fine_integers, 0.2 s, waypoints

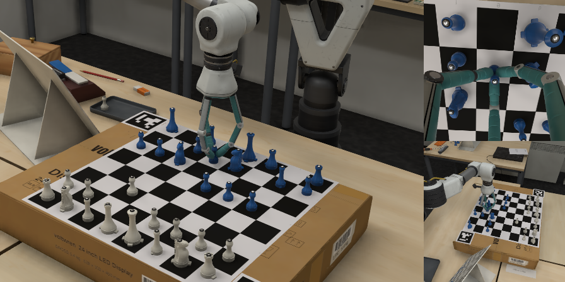R 589 -90 128, 0 0 -100, 61 79 0, 6, tips 0 -9 199, 8 5 199, -8 5 199. Base. Camera 1760 398 815, -82 -35 -46, -41 91 4
58894,-9000,12794,-10138,-29707,-44,585,0,-879,19863,823,451,19916,-849,490,19879,0,0,0

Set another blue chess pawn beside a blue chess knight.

58889,-9004,13171,-10139,-29712,-54,53,0,-501,19816,341,170,19733,-479,299,19704,1,2,1
